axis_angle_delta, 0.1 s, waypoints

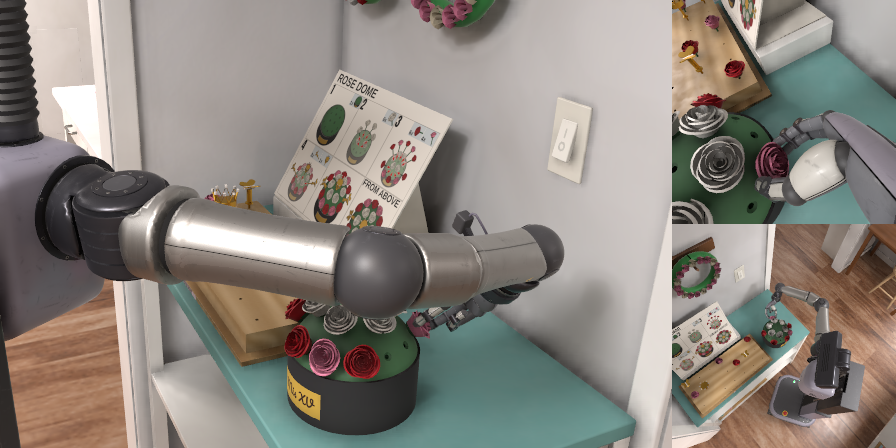R 410 -362 960, -50 64 -59, 84 20 -50, 35, tips 12 14 104, 20 62 105, 5 63 105, -8 36 47. Base. Camera -461 -766 1503, 78 50 -39, 55 -84 3

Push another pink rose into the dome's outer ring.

position: 0.0 0.0 0.0; rotation: -0.40 -0.89 0.20 0.4; gripper: 2.2; thumb: 0.0 0.5 -0.1; index: 0.0 -0.3 -0.1; middle: 0.0 -0.2 -0.1; ring: 0.0 -0.1 0.1
base: 0.0 -0.1 0.0
